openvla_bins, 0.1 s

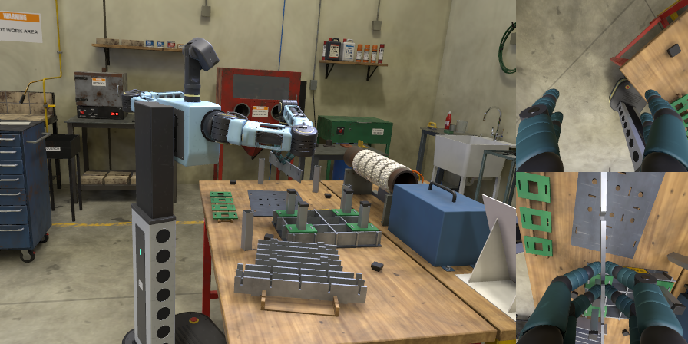R 109 -48 1690, -6 97 25, 95 -2 32, 0, tips 19 -6 130, 19 8 130, -19 8 130, -19 -6 130. L -377 -186 2161, -6 97 25, 85 18 -50, 112, tips 19 66 131, 19 -66 131, -19 -66 131, -19 66 131. Base. Camera 619, 6 -97 -25

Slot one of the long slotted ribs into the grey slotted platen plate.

123 130 146 127 134 130 0 128 128 128 128 128 128 128 128 128 128 128 128 128 128 128 128 128 128 255 128 128 128 128 128 128 128 128 128 128 128 128 128 128 128
